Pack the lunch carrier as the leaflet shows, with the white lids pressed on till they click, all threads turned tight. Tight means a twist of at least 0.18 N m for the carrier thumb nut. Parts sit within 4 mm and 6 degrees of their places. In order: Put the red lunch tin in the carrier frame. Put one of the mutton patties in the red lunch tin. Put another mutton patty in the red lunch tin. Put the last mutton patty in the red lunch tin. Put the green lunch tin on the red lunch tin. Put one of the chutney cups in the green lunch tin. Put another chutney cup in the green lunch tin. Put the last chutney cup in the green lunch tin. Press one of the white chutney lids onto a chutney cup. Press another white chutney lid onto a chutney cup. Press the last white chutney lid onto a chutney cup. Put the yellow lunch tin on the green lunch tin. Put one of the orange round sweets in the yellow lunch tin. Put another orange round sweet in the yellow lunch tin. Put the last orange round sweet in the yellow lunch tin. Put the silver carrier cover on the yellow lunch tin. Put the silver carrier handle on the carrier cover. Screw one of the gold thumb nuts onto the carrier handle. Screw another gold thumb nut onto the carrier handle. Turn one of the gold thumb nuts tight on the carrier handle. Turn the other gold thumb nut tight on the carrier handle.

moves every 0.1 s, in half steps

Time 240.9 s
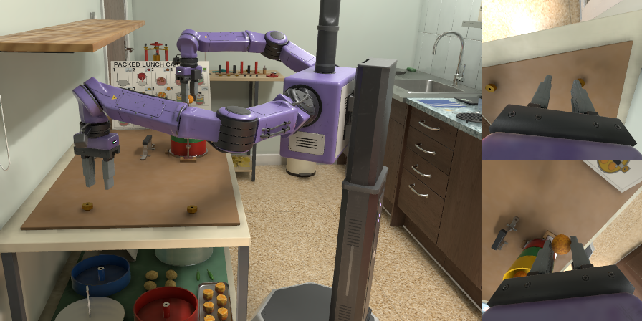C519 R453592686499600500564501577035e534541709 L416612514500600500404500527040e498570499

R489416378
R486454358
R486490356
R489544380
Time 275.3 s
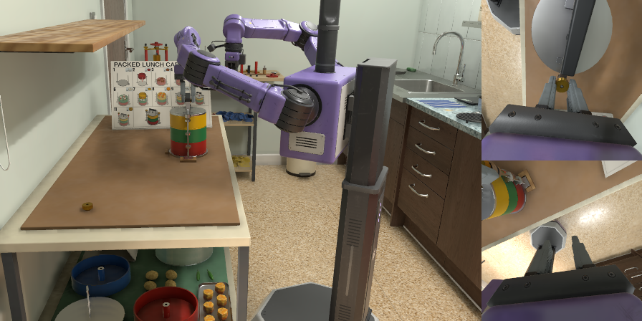C519 R494581688499600500513501599039e567534730 L454591667500600500400500490025e473549587

hold
hold
L500500500500500500510
L500500500500500500506
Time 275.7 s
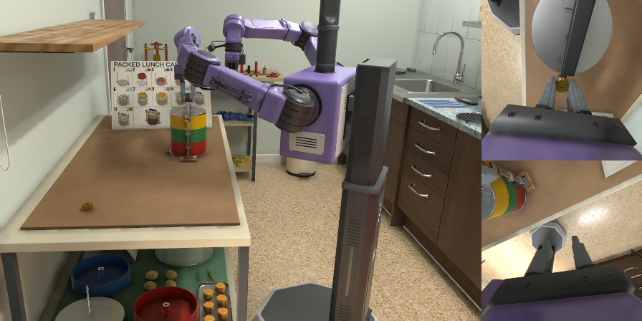C519 R494581688499600500513501599039e567534730 L454591667500600500400500490025e473549587

hold
hold
L500492500
L500470500
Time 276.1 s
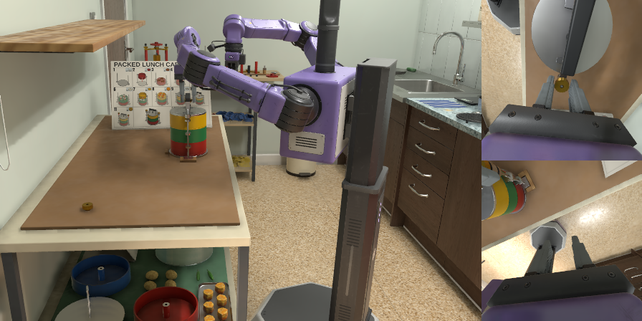C519 R494581688499600500513501599039e567534730 L454591667500600500400500490031e473549587

L498440498
L495406488
L487398469500498500500e518454491
L467422433500496500500e498468454
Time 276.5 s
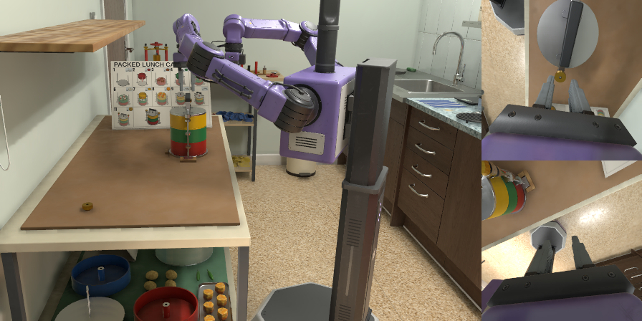C519 R494581688499600499513501599039e567534730 L453578666500600500401500490031e476542587

L450468402500494500500e476490417
L439516381500494500500e461514390
L437548375500494500511e461530382
L439564375500494498500e467542381
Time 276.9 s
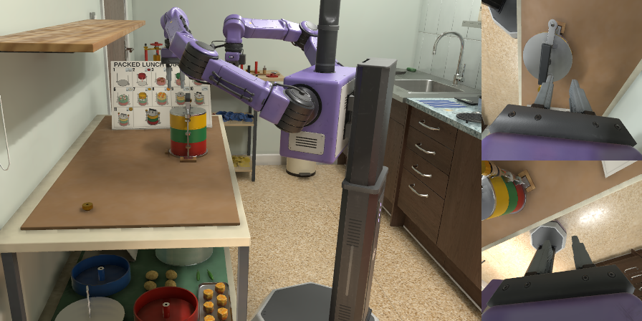C519 R494581688499600499513501599039e567534730 L445576651500600500401500487033e471543571

L439568375498492500500e475546387
L439566377498492500500e485548393
L437566375498492500500e492548400
L439566375500494498500e500548404
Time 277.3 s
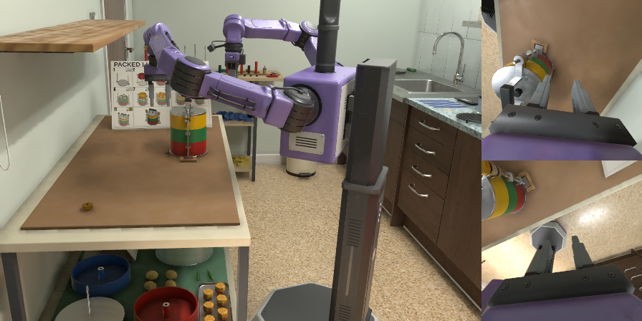C519 R494581688499600499513501599039e567534730 L433588627500600500402500482042e467551552

L439564375500494500500e506548408
L441564374500494500500e512546411
L442562372498492500500e517542419
L446558368498492500500e523540421
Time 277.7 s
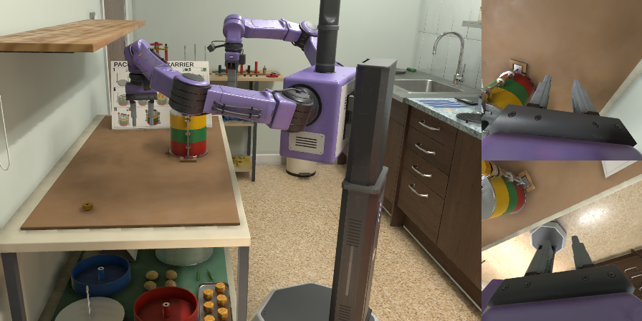C519 R494581688499600499513501599039e567534730 L423599605500600500402500478042e469559536

L450554366498492500500e527538425
L454548362500494500500e531534427
L458544360500494500500e535530430
L462540356500492500500e537526434
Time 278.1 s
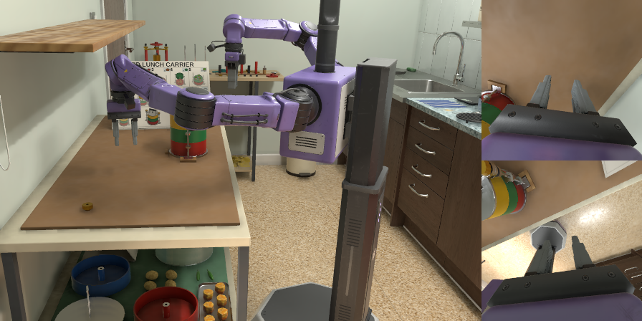C519 R494581688499600499513501599039e567534730 L415608582500600500403500474042e474565524

L466538355e536524442
L468532353500492500500
L470530353498492502500
L474530351498492502500
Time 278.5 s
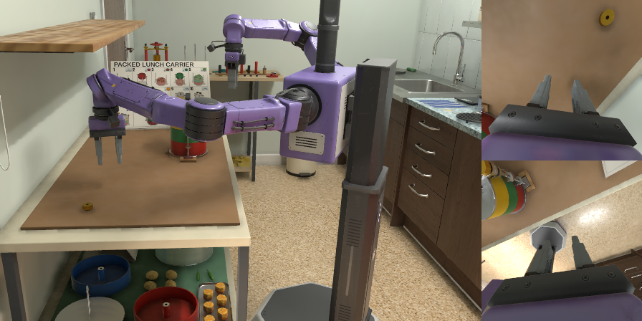C519 R494581688499600499513501599039e567534730 L409614557500600501405501470042e480569514

L474530353498494502500
L476528357500494500500
L477528375500494500500
L484532407
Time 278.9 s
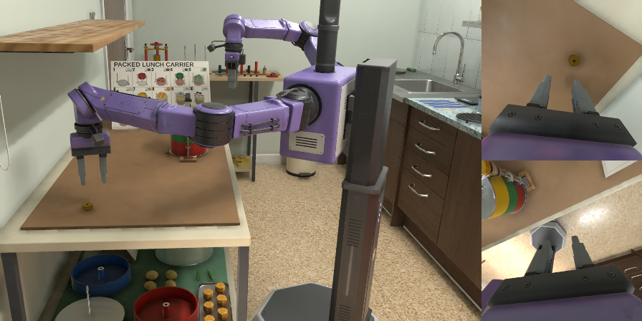C519 R494581688499600500513501599039e567534730 L405619536500600501406500467042e485570509

L489532440
L495522472
hold
hold
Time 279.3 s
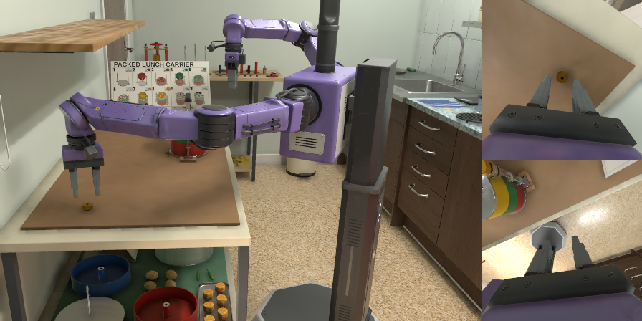C519 R494581688499600500513501599039e567534730 L403623525500600500406500466042e485571508

hold
hold
L500518500
L500534500
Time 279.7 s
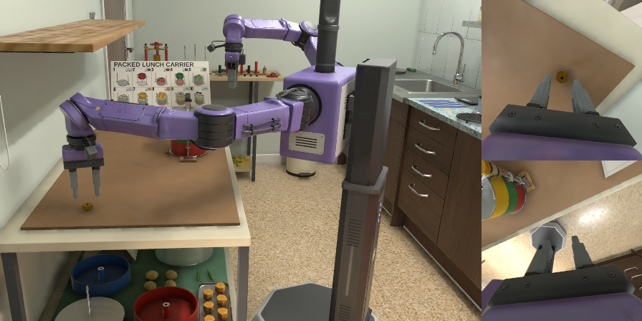C519 R494581688499600500513501599039e567534730 L403624525500600500406500466042e485571508

L500550498
L498548498
L498534500
L500516500
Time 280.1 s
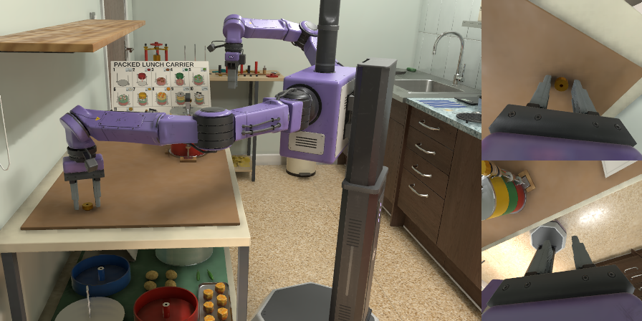C519 R494581688499600500513501599039e567534730 L403632525500600500406500466042e485572509

hold
hold
hold
L500500500500498500460
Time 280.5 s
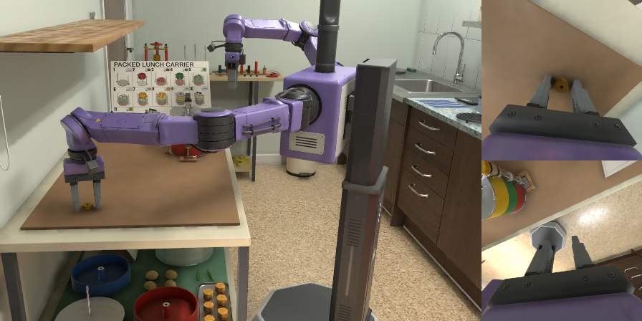C519 R494581688499600500513501599039e567534730 L403632525500600500406500466042e485573509

L500500500500498500460
L500500500500500500475
hold
hold
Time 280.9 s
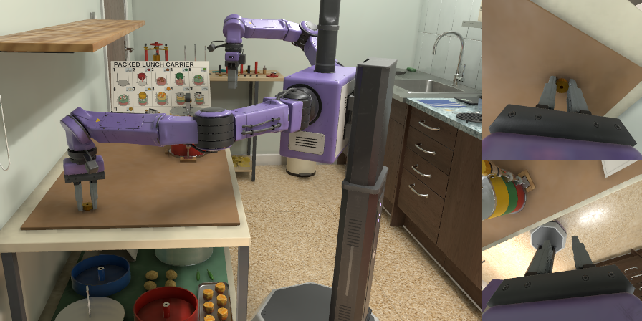C519 R494581688499600500513501599039e567534730 L403632525500600500406500465024e485573509

hold
L502478506500498500500e502502496
L509460516500494500500e504498494
L524446543500482500500e510496490
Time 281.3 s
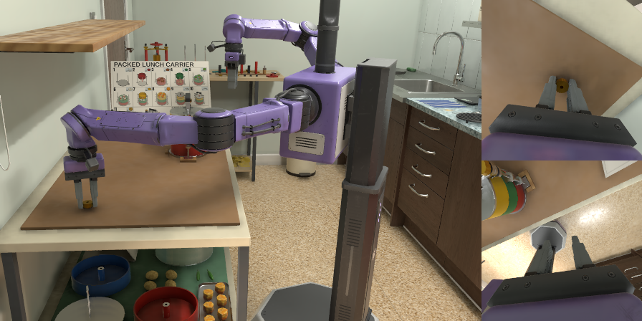C519 R494581688499600500513500599039e567534730 L403630526500600500406500465024e486573508

L539444572500470500500
L552444600500458500500
L561444613500452498500
L565444619500450498500
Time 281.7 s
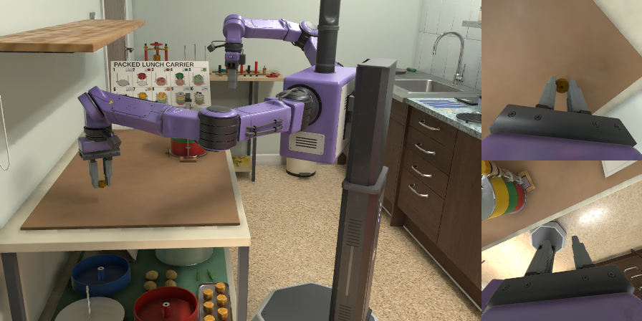C519 R494581688499600500513501599039e567534730 L411620540499600500416499446024e488571506

L567444621502450498500
L565444623502450498500
L565444623502450498500
L565444623500450498500e471482529
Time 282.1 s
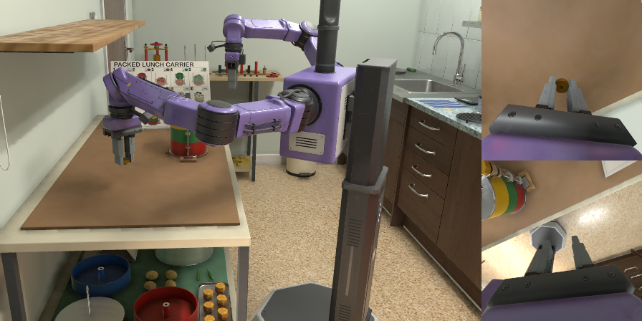C519 R494581688499600500513500599039e567534730 L422611560499600500435500424024e486568508

L567444623500448498500e469478533
L567446623500448498500
L567444623502448500500
L565444623502450500500
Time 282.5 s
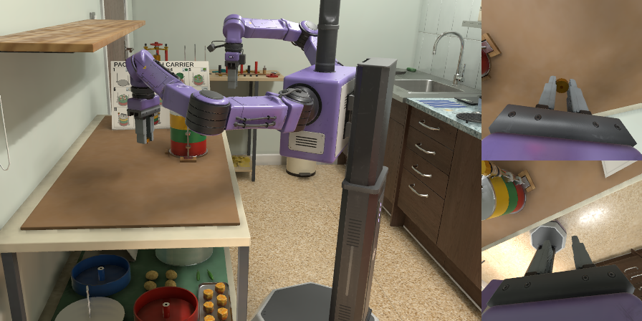C519 R494581688499600500513500599039e567534730 L433602581500600499461499408024e481563514

L565444623502450500500
L565444623502450498500e467444571
L567444623500450498500e471440579
L567444621500450498500e478434585
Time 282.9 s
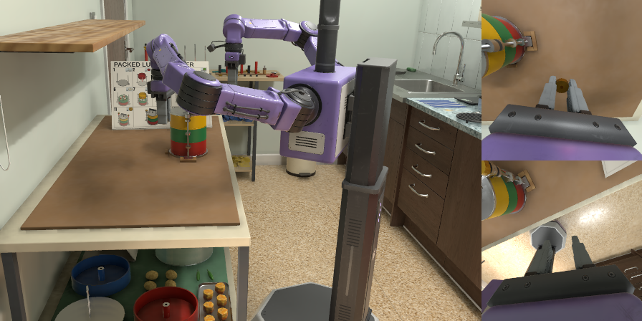C519 R494581688499600500513500599039e567534730 L444592602500600500490500401024e475554526

L565444619500450500500e486430587
L559448612502452500500e492434586
L552456600502458500500e497444578
L539480574502468500500
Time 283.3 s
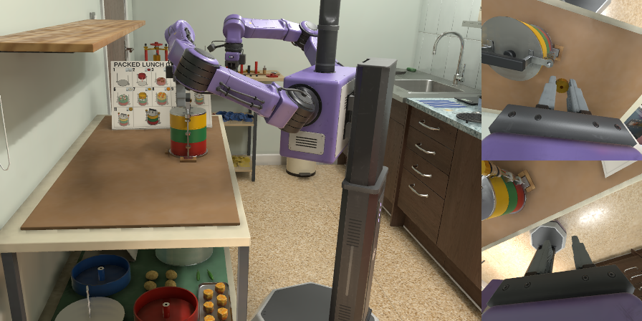C519 R494581688499600500513501599039e567534730 L454583621500600499518499402024e473542541

L526504549502480500500
L513514523502490500500
L506510510
L502502502500498500500
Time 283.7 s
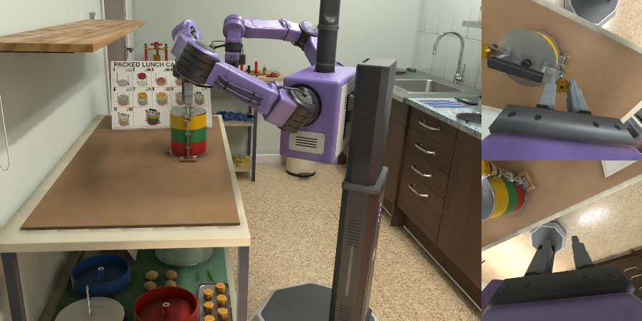C519 R494581688499600500513501599039e567534730 L458584628500600500527500404024e473540546

hold
hold
L500510502
L500520502
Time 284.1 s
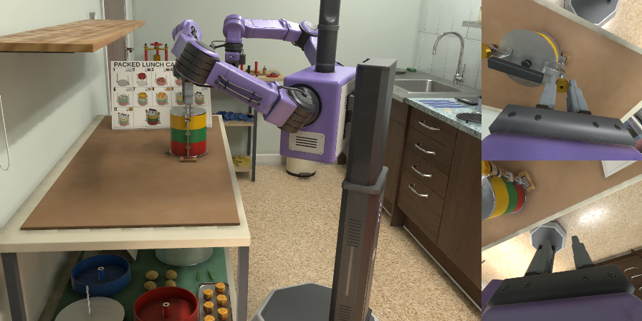C519 R494581688499600500513501599039e567534730 L458584628500600500527500404024e473540546

L500526502
L500526500
L500526500
L500528500e492520496
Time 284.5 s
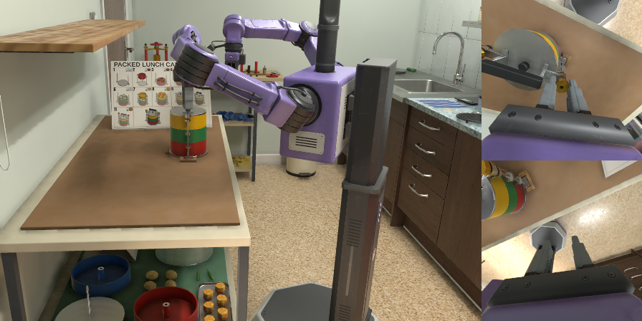C519 R494581688499600500513501599039e567534730 L458588628500600500527500404024e472541546

L500524500
hold
hold
hold
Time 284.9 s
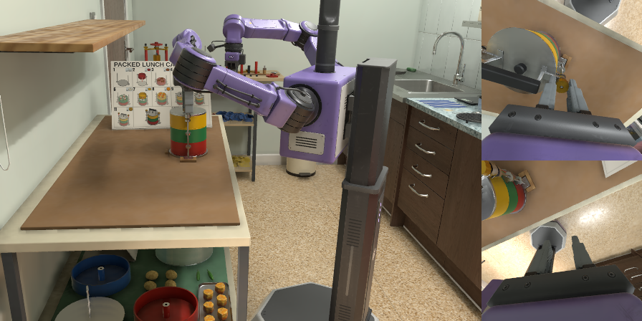C519 R494581688499600500513501599039e567534730 L458591628500600500527500404024e471543546

hold
hold
R478498489500492500500
R453498476500486500500
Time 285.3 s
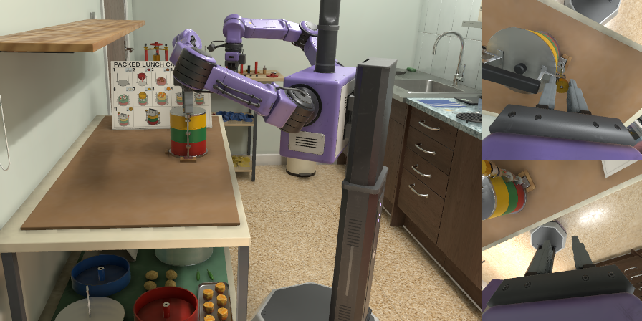C519 R493581688499600500513501599039e566534730 L458591628500600500527500404024e471543546

R416498456500476500500
R391498443500470500500
R377496435500464500500
R373496433500462500492
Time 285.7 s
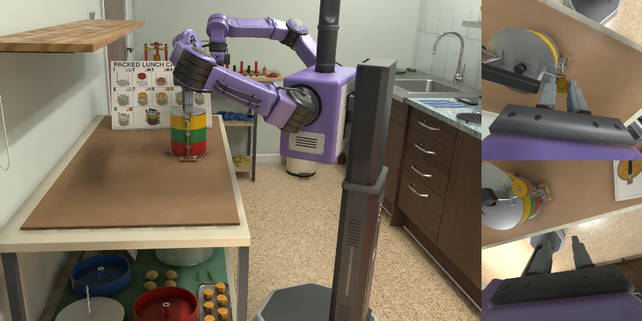C519 R477580680500600500497500600039e551532720 L458591628500600500527500404024e471543546

R377496435500464502500
R385498439500466502500
R412508454500474502500
R441516469500482502500
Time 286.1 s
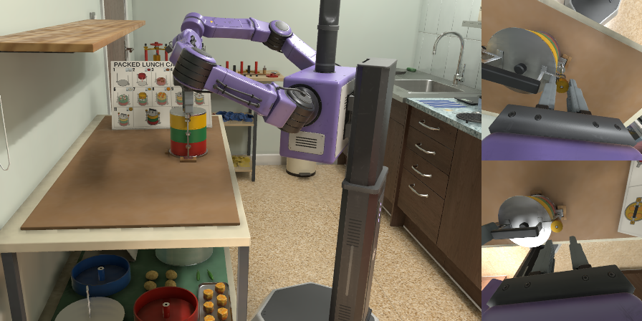C519 R458580669501600500477500597031e534534702 L458591628500600500527500404024e471543546

R469516485
hold
hold
hold
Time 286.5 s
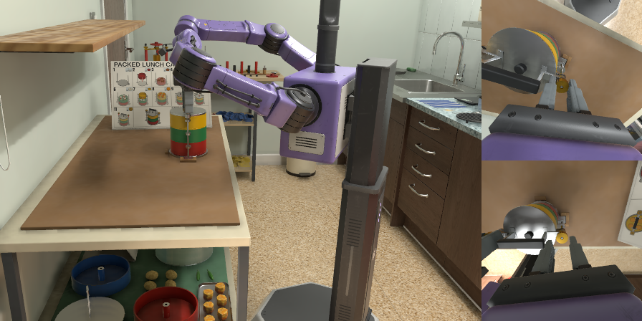C519 R454582667500600500473500596031e531535699 L458591628500600500527500404024e471543546

hold
R500518502
R500536500
R500550502
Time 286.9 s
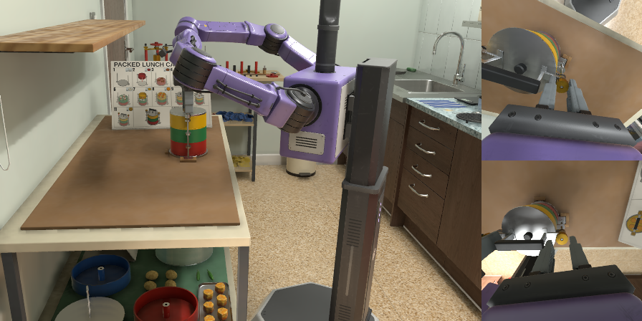C519 R454585667500600500473500596031e531536700 L458591628500600500527500404024e471543546

R500548500
R500532500
hold
hold
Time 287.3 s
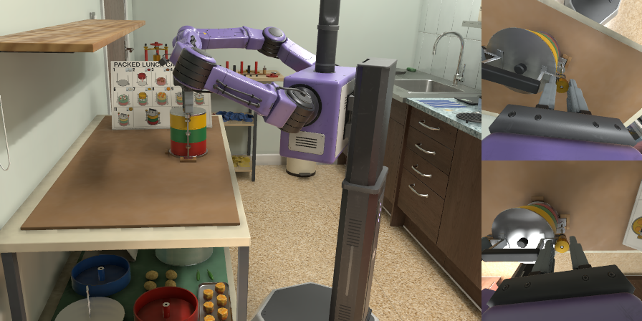C519 R454591667500600500473500596031e530539702 L458591628500600500527500404024e471543545

hold
R500500502500500500481
hold
hold
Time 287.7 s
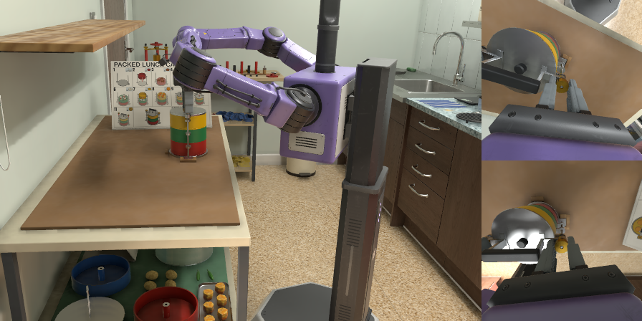C519 R454591667500600500473500596025e530539702 L458591628500600500527500404024e471543545

hold
hold
hold
R500500500500538500500 L500502502500538500500
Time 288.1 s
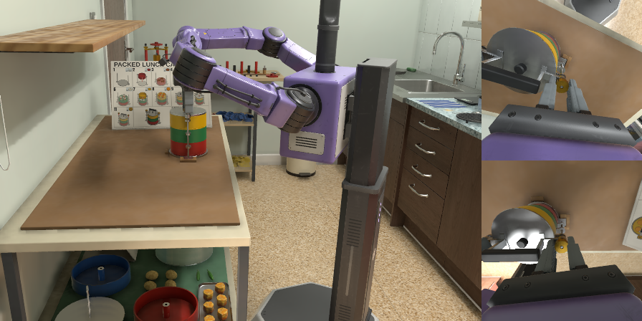C519 R454591667500600500473500596025e530539702 L458591628500600500527500404024e471543545

R500500500500578500500 L500502502500578500500e488528501
R500500500500616500500 L500502502500616500500
R500500500500632500500 L500502500500634500500e482548503
R500500500500642500500 L500502500500644500500
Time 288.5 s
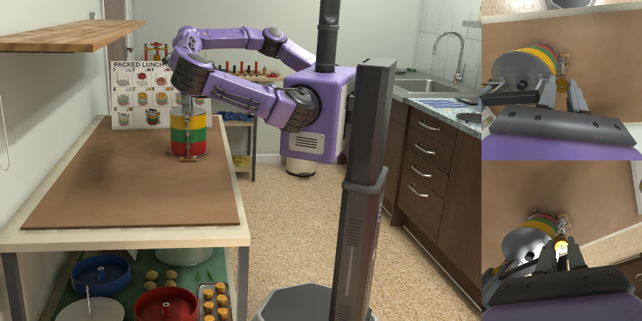C519 R454591667500600500528500596025e530539702 L458591628500600500473500404024e469548546

R500500500500646500500 L500502500500646500500e482554507
R500500500500646500500 L500502502500646500500
R500500500500646500500 L500502502500646500500e484552511
R500500500500646500500 L500502502500648500500e486552511
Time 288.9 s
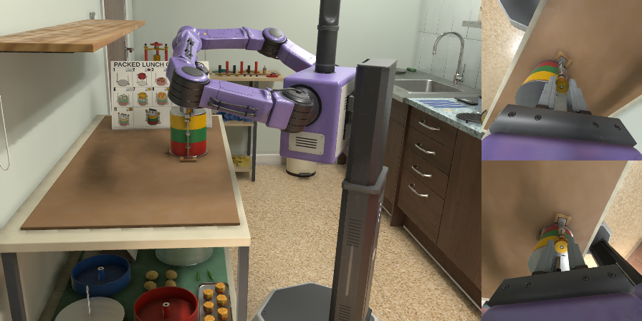C519 R454591667500600500591500542025e530540702 L458591628500600500410500457024e467556547

R500500500500646500500 L500502502500648500500e487556515
R500500500500646500500 L500502502500648500500
R500500500500646500500 L500502502500648500500e493536514
R500500500500646500500 L500502502500648500500e496518508
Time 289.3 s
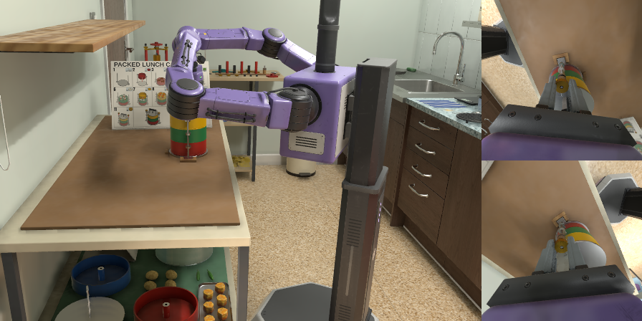C519 R454591667500600500591500459025e530540702 L458591628500600500409500541024e465564549

R500500500500646500500 L500502502500646500500e498510504
R500500500500646500500 L500502502500646500500e500500500
R500502498500640500500 L500502502500640500500
R500502498500608500500e489542517 L500502502500612500500e500502500
